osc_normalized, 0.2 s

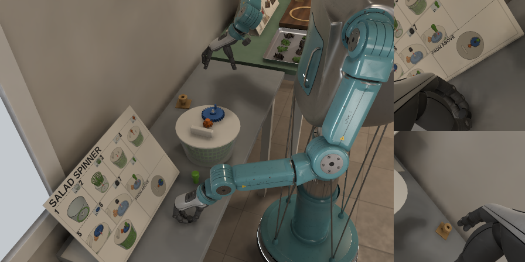R 404 -181 214, 0 0 -100, 99 -16 0, 94, tips 15 -8 124, 24 101 126, 6 101 125. L 492 370 15, -1 0 -100, -100 0 1, 11, tips 15 -34 124, 24 -61 125, 6 -60 124. Base. Camera 371 1077 1006, 8 -74 -66, -100 -6 -6

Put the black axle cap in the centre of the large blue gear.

[-0.033, -0.250, 0.012, 0.003, -0.003, 0.187, -0.95, 0.000, 0.000, 0.000, 0.000, 0.000, 0.000, 0.000, 0.000, 0.000, 0.004, 0.003, 0.071, 0.000, 0.000, 0.000, 1.00, 0.000, 0.000, 0.000, 0.000, 0.000, 0.000, 0.000, 0.000, 0.000, 0.000, 0.000, 0.000]
